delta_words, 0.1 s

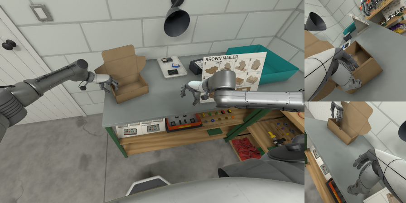R 206 523 437, 0 100 0, -58 0 82, 62, tips 12 12 134, 25 90 136, 7 90 135, -11 44 71. L -273 587 572, 16 98 11, -91 20 -38, 34, tips 14 -25 134, 25 -76 136, 7 -76 135, -11 -43 74. Base. Head -13 51. Camera 1441, 0 78 63, 100 0 0

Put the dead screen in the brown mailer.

R near 1 tipaway 0 open 1t500500500i500499500m500500500r500500500 L left 3 up 46 near 18 tipnear 1 tipleft 1t500500500i500500500m500501500r500500499 B500500500
